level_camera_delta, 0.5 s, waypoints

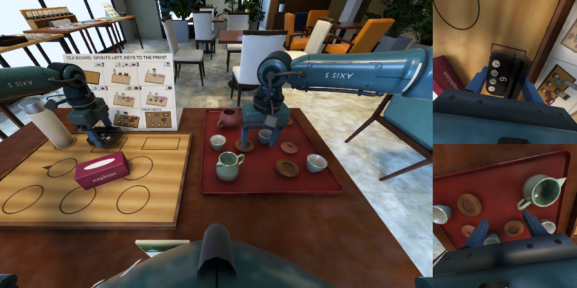R 123 322 348, 1 100 -1, -100 1 -7, 74. L -394 364 434, 0 100 1, 1 -1 100, 68. Base. Head 0 43. Camera 1179, 0 68 73, 100 0 0

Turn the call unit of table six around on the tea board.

R500500500 L501526499500500500490 B500500500 E499499
